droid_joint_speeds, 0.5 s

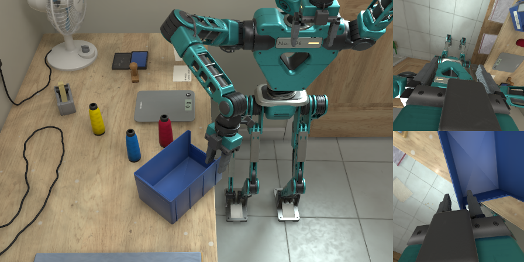R joints -48 141 40 93 -74 70 -93, 519 -296 111, 18 -19 -97, -73 -69 0, 40. L joints 155 8 -102 81 -27 100 -108, 283 -19 379, 0 0 -100, 0 -100 0, 94. Torso joints 158. Camera 1315 -357 1075, -69 0 -72, 1 100 0

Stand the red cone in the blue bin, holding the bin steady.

[0.17, -0.13, 0.17, -0.03, 0.05, 0.33, -0.11, 0.51, -0.04, -0.06, -0.01, 0.14, -0.27, -0.41, -0.07, 0.13, 0.000]
